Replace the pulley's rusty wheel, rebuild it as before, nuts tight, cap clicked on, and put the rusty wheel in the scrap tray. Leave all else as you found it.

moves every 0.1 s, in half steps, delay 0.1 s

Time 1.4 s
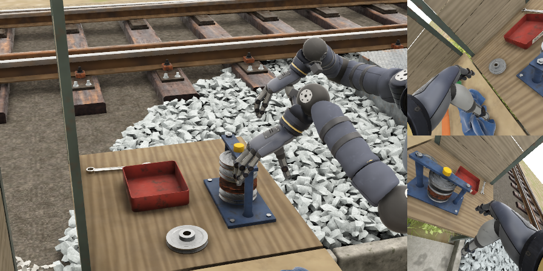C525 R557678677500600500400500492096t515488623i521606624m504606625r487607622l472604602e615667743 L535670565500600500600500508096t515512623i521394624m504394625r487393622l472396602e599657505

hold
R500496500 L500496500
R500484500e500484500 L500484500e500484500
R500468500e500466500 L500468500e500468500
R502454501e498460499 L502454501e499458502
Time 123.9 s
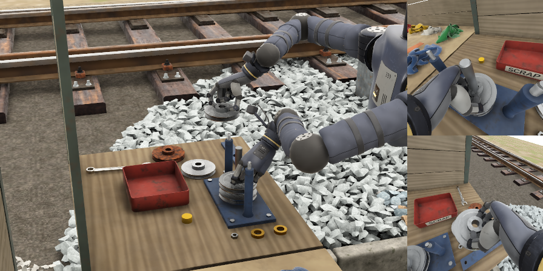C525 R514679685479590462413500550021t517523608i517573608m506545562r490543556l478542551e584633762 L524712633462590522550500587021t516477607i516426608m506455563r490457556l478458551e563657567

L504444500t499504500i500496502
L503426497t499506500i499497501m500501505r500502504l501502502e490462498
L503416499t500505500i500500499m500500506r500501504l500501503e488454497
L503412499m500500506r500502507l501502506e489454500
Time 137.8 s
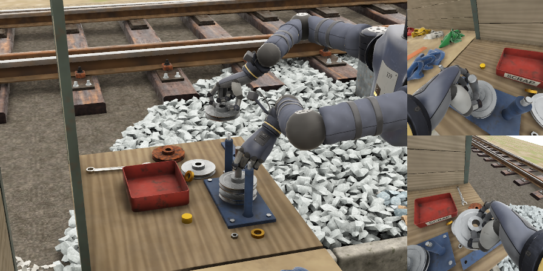C525 R514679685478590462413500550020t516524607i516574608m506545562r490543556l478542551e584633762 L525702633462590522550500587007t517469605i519438606m506455563r490457556l478458551e559642567

L495540502
L495532502
L496524500
L496518500
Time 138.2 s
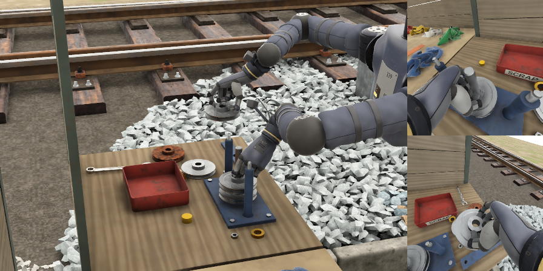C525 R514679685478590462413500550020t516524607i516574608m506545562r490543556l478542551e584633762 L524708633461590522550500587007t518469605i518438606m506455563r490457556l478458551e560646568

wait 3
L495512502
L495512502t501492496i501509497
Lt500497499i500503499
Lt500501500i500499500
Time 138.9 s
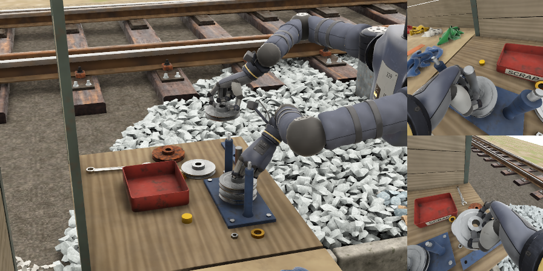C525 R514679685478590462413500550020t516524607i516574608m506545562r490543556l478542551e584633762 L524708633462590522550500587007t517469605i518438606m506455563r490457556l478458551e560647568

Lt500503500i500498500
L496500500t500505501i500497500
L501478498t500505501i500496500e496480499
L503458499t499512502i499488501m500501505r500502504l500501504
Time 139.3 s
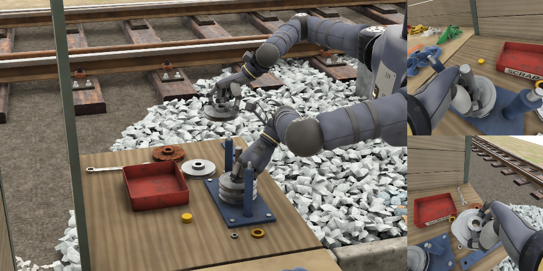C525 R513679685479590462413501550020t516524607i516574608m506545562r490543556l478542551e584633762 L523710633462590522550500587011t517471605i518436606m506455563r490457556l478458551e560647568

L504450500t498511501i498489501m500501506l500501503
L503448499m500500506r500502507l501502506
L501448498t500502500i499497501m500500506r500501504l500500503
L502452501i500498501m500500505r500500504l500500503e497470497
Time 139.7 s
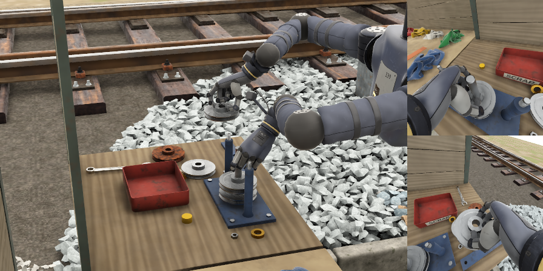C525 R514679685479590462413500550020t516524607i516574608m506545562r490543556l478542551e584633762 L524700633462590522550500587028t516483607i516424607m506456568r490459560l478460554e559642567

L503466499m500501504r500500502l500500502
L503482499r500500502
Lm500500501r500500502
Ll501500501
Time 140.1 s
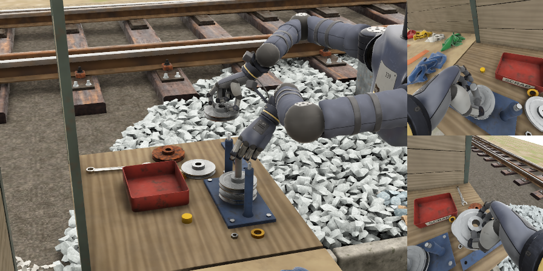C525 R514679685479590462413500550020t516524607i516574608m506545562r490543556l478542551e584633762 L524692633462590522550500587028t516483607i516423608m506457574r490459564l478460558e559637566

Lr500501501
hold
R501496503 L502494501l500501501
R496516516 L502472501
R488540530 L504450495
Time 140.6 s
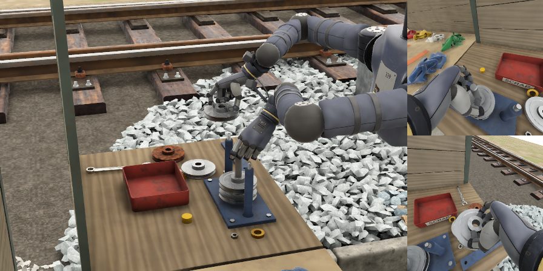C525 R513679685479590462413500550020t516524607i516574608m506545562r490543556l478542551e584633762 L524692633462590522550500587029t516483607i516423608m506456574r490460566l479461559e559637566

R484558541 L511446468500506500500
R481566546e518512509 L517454436500512500500e517466421
R481568546 L524476408500516500500e534472395
R479566546 L527500395500518500500e549488379
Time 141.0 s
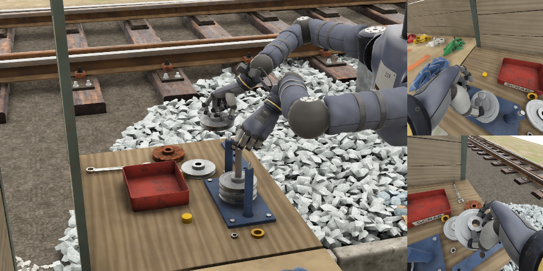C525 R509693693479590462413501550020t515524607i516575608m506545562r490543556l478542551e588637764 L525682626463590523554500584029t516483607i516423608m506456574r490460566l478461560e561631557

R481568548 L527526395500520500500e562504378
R481568548e506510502 L525548405500522500500e572516386
R482568545e501522498 L522572425500522500500e571530408
R483560536e500526496 L517590442500522500500e559536433
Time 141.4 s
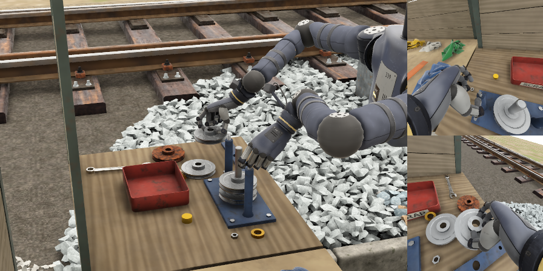C525 R504711705479590462413501550020t515524607i516575608m506545562r490543556l478542551e589642765 L532689603468590530568500574029t516483607i516423608m506456574r490460566l478461560e578633527

R493554523e496524494 L512602453500520500500e551544454
R497542512e492518493 L509602461500518500500e544544466
R500532504e492516493 L510598465500518500500e536538476
R502522501e494512493 L510588470499516502500e529534481
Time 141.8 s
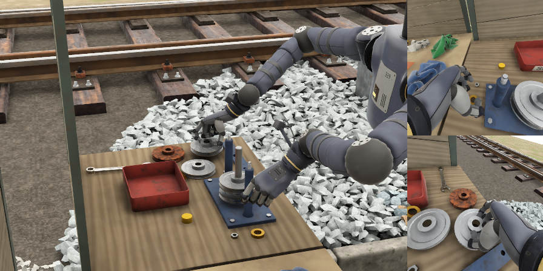C525 R502723709479590462413501550020t515524607i516575608m506545562r490543556l478542551e589646764 L534708594472590534577500564029t516483607i516423608m506456574r490460566l478461560e585640520

R503508499e497506497 L506556479e517520490
R502498501e500500500 L504524489502504501500
Re498500499 L501506496
hold
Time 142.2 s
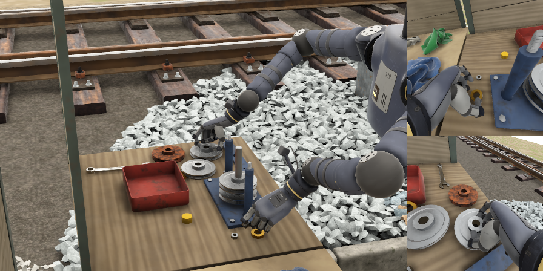C525 R501727709478590462413500550020t515524607i516575608m506545562r490543556l478542551e588648763 L535721590475590536582500557029t516483607i516423608m506456574r490460566l478461560e590645517

hold
L502498501
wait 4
R500496500
hold
hold
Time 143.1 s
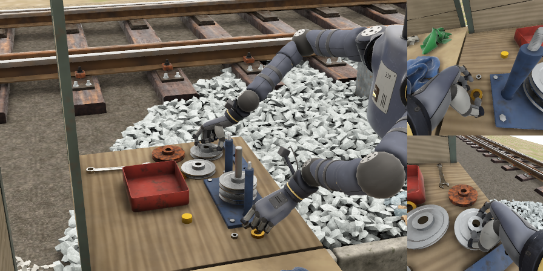C525 R501727709478590462413500550020t515524607i516575608m506545562r490543556l478542551e588648763 L535721590475590536582500557029t516483607i516423608m506456574r490460566l478461560e590645517

hold
R503500499500502500500t503517493i504479492
Rt499500500i500499500
R503498499t499499500i499502500
R501494498500498500500t499497500i498504500
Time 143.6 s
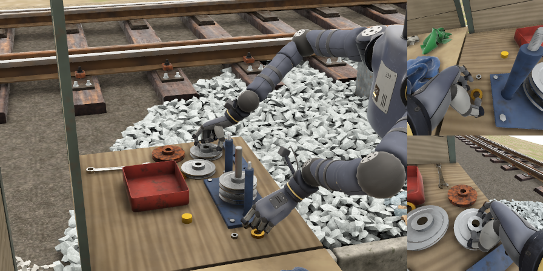C525 R501727709478590462414500551021t516524607i517574609m506545562r490543556l478542551e588648762 L535721590475590536582500557029t516483607i516423608m506456574r490460566l478461560e590645517

R501476498502496501500t500497500i499504500
R500458496504492500500t499493500i499505503m500499503r500499502l500499501
R495462491508482497500t500494500i500502501m500499506r500496503l500499503
R492478482510470496500t501496500i500499498m500500507r500499505
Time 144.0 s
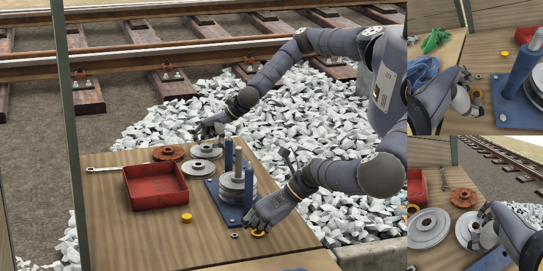C525 R501721709479590462412499548028t514519607i515579609m506545563r490543556l478541551e589645763 L535721590475590536582500557029t516483607i516423608m506456574r490460566l478461560e590645517

R487490473517456496500m500500506r500499503l501498506e473476487
R484496465521442496500m500500505r500501505l501500503e464468481
R482498458526432500500m500499504r500499505l500501503e457466474
R483500452530426506500r500499505l500500502
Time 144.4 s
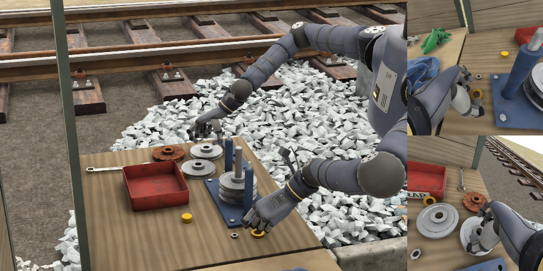C525 R499719703493595469401499517031t515516607i516578608m506544571r490541561l478539557e583640761 L535721590475590536582500557029t516483607i516423608m506456574r490460566l478461560e590645517

R483498450530422512500r500500502l501499503
R483498450528422516500m500500501r500500501
R487500458525434519500
R491500464520444521500e469478470
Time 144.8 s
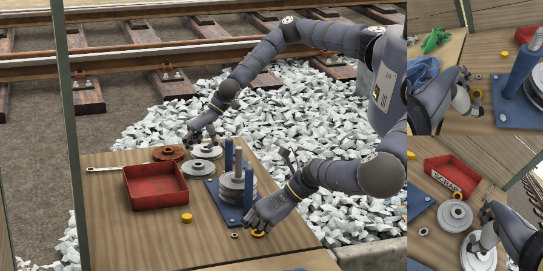C525 R496719693498599489409493460030t515516607i516578608m506543574r490540566l479539559e573633753 L535721590475590536582500557029t516483607i516423608m506456574r490460566l478461560e590645517

R494500467516448519500e480496479
R492500467516446519500e496538494
R493504465518444520500e507566503
R490502466519440523500e504566495
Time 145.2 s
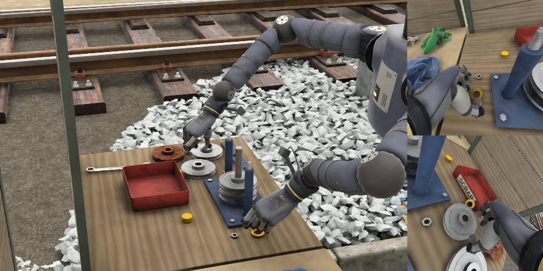C525 R493719685485599499434489426030t515516607i516578608m506543574r490540566l479539560e568634748 L535721590475590536582500557029t516483607i516423608m506456574r490460566l478461560e590645517

R488500461520432525500
R487502456523426529500
R488504454525422529500
R487502456523424529500
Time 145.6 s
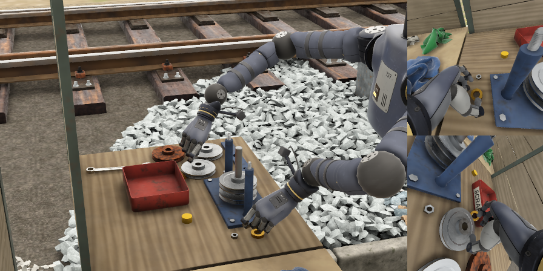C525 R490719677467594502479495402030t515516607i516578608m506543574r490540566l479539560e567646744 L535721590475590536582500557029t516483607i516423608m506456574r490460566l478461560e590645517

R486502460521428528500e474516457
R489502468519440523500
R493500480512464513500
R497498492504486506500
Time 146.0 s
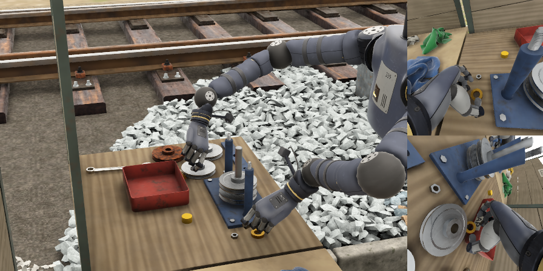C525 R487719668450586494531511406030t515516607i516578608m506543574r490540566l479539560e562651735 L535721590475590536582500557029t516483607i516423608m506456574r490460566l478461560e590645517

R500498500501496503500
hold
hold
hold
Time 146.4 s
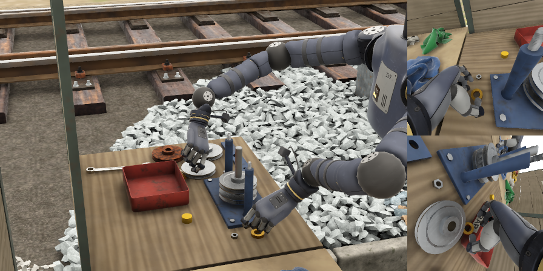C525 R486719667448585492537514408030t515516607i516578608m506543574r490540566l479539560e562651734 L535721590475590536582500557029t516483607i516423608m506456574r490460566l478461560e590645517

hold
R500500500
R499500502
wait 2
R492514499t501502499i500498500
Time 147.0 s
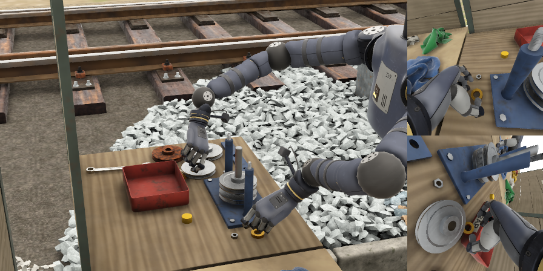C525 R486719667448585492537514408030t515516607i516578608m506543574r490540566l479539560e562651734 L535721590475590536582500557029t516483607i516423608m506456574r490460566l478461560e590645517

R483528500499498497500t500502500
R481532499t501507499i501493498m500500498r500500498l500500498
R481528499t500502500i500498500m500501500r500501500l500500499
R486522498m500500501r500500501l500500501
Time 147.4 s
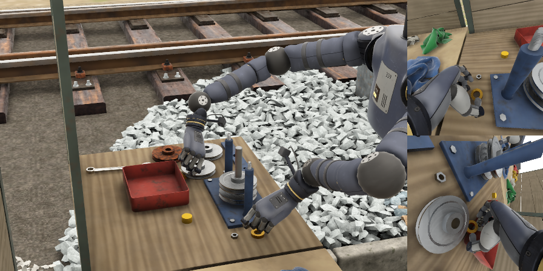C525 R483725667449586491538513408024t516520607i517574607m506543573r490540565l479539559e560656728 L535721590475590536582500557029t516483607i516423608m506456574r490460566l478461560e590645517

R492516499t500498500m500500501r500500501l500500501
R494510500i500501500
R496508499
hold
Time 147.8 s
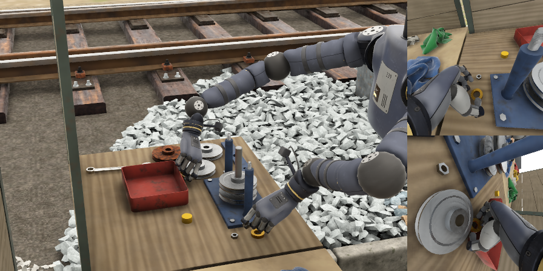C525 R481727667449586491538513408026t516519607i516575608m506544574r490540566l478539560e560657726 L535721590475590536582500557029t516483607i516423608m506456574r490460566l478461560e590645517

hold
hold
R500500500491500505500
R498502499485498511500
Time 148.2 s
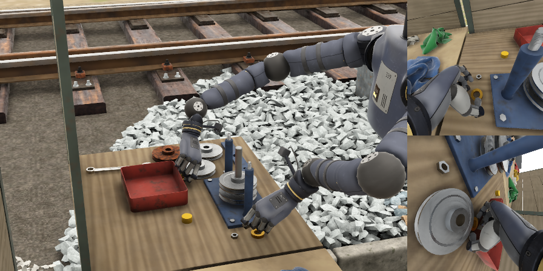C525 R481728666448585491538513408026t516518607i516575607m506544574r490540566l478539560e560658726 L535721590475590536582500557029t516483607i516423608m506456574r490460566l478461560e590645517

R500504500483498515500
R500504500483498515500
R499506497487498512500
R499508497489498511500
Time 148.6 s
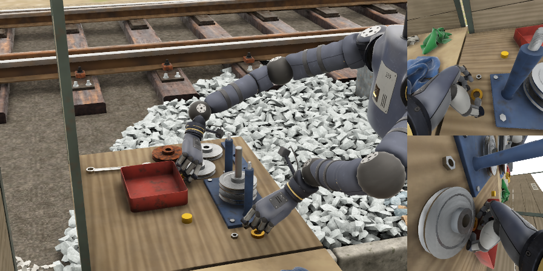C525 R480728666441579481538506408026t516518607i516575607m506544574r490540566l478539560e563663729 L535721590475590536582500557029t516483607i516423608m506456574r490460566l478461560e590645517

R498506499
R500504500497500503500
hold
hold
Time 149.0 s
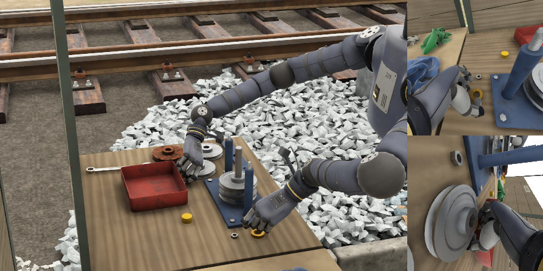C525 R480730665438574476539503408026t516518607i516575607m506544574r490540566l478539560e565666730 L535721590475590536582500557029t516483607i516423608m506456574r490460566l478461560e590645517

R500500500
hold
R500500500500498500500
R500502500499496497500
R498502499496494494500
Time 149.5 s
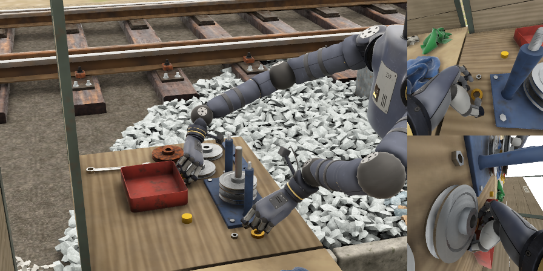C525 R480730665438575475540502408026t516518607i516575607m506544574r490540566l478539560e565667729 L535721590475590536582500557029t516483607i516423608m506456574r490460566l478461560e590645517

hold
R500502500
R500502500500498500500
hold
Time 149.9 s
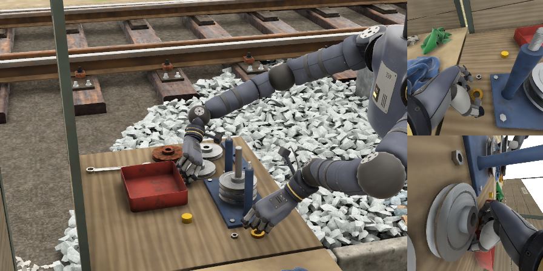C525 R480730665440575472542500409026t516518606i516575607m506544574r490540566l478539560e565667727 L535721590475590536582500557029t516483607i516423608m506456574r490460566l478461560e590645517

hold
Rt501504500i500496500
R500500500500502500500t501505500
Ri500495500
Ri501495500
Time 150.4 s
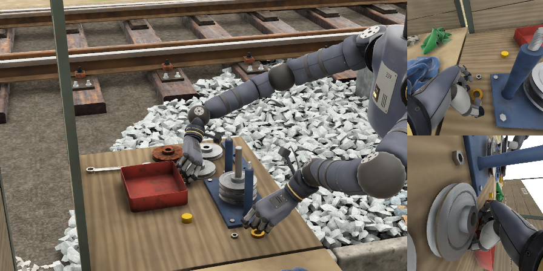C525 R480730665440575472542500409022t516521606i517572607m506544574r490540566l478539560e564667727 L535721590475590536582500557029t516483607i516423608m506456574r490460566l478461560e590645517

hold
Rt500498500i500500501
Rt500502499i500496499m500500499r500500499l500500499
Rt501509497i502490496m500500497r500500497l501500497
Rt502514495i503486493
